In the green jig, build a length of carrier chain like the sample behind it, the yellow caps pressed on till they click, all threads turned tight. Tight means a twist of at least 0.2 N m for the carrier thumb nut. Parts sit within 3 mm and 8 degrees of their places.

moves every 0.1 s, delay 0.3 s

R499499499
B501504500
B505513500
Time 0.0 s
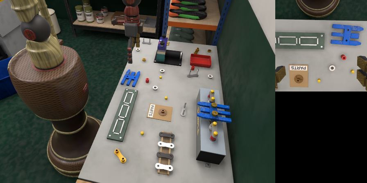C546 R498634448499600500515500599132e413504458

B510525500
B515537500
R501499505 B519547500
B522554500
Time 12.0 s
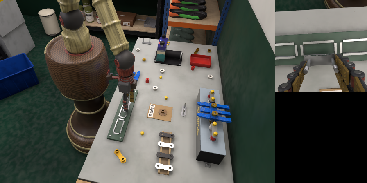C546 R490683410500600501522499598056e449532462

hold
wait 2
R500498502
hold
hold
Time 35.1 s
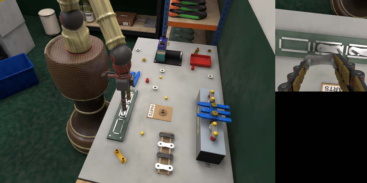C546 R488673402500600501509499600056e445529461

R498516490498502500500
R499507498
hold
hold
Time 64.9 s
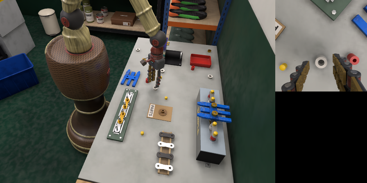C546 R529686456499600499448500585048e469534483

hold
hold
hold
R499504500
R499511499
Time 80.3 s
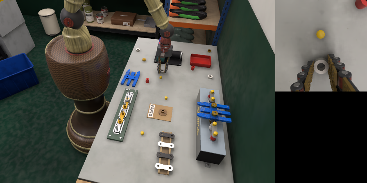C546 R544697497500600500402500521028e483542503

R487465483
R479467472
R472473464
R469481459500500500500
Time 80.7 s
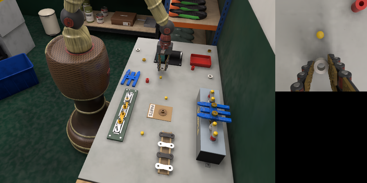C546 R543690496500600500402500521028e479538503

R469486457
R468492456
R467496455
R466498455
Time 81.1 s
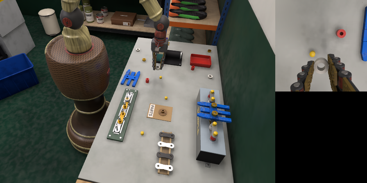C546 R533679482501600500402501522028e466529497

R467498455
R467498455
R467498456
R467498456
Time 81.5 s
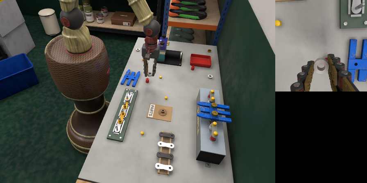C546 R520677463501600501402501521028e458526489

R467498456
R467498456
R467498456
R468498458
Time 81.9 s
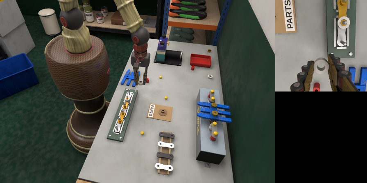C546 R506676444501600501402501521028e452525481

R471498462
R478502471
R486507481
R493515492
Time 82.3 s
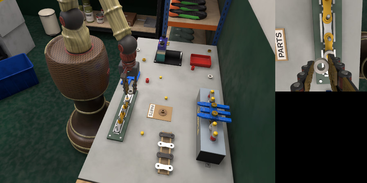C546 R492676426501600501402501521028e446525473

R498520498
R500519501
R499514501
R499506501
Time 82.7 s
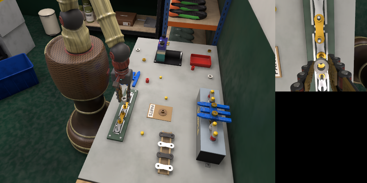C546 R486679416500600501402500521028e445528467

hold
R499498501
hold
hold
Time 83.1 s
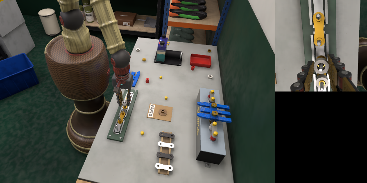C546 R486686416500600500402500521028e447531464

hold
hold
R500498502
hold
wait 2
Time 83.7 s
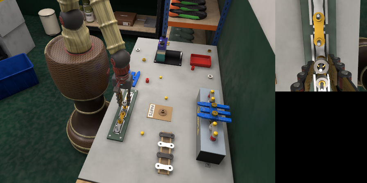C546 R486686416500600500402500521028e447531464

R499501501
R498503501
R498505501
R499504500
R500502501
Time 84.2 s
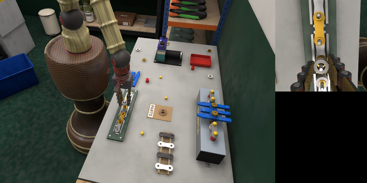C546 R486686417500600500402500521028e448531464

hold
hold
R499504501
R499507501
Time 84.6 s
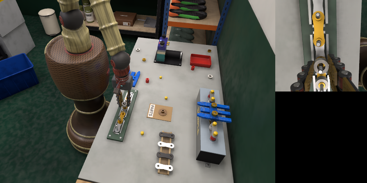C546 R486688417500600500402500521028e448533463

R499509501
R500511501499500500512
hold
hold
